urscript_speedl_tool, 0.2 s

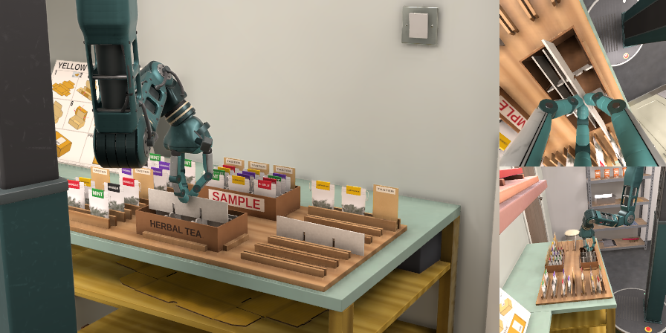R -133 511 1636, -3 100 -7, -100 -3 4, 0, tips 0 -7 152, 9 5 153, -6 4 151. Base. Camera 614, 0 27 96, 100 1 0

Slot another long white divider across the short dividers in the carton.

speedl(in_tool([-0.002, 0.000, 0.033, -0.01, 0.00, 0.02]), a=5)
rq_move(246)
set_thumb([0.000, 0.000, 0.000])
set_index([0.000, 0.000, 0.000])
set_middle([0.000, 0.000, 0.000])
set_base([0.000, 0.000, 0.00])
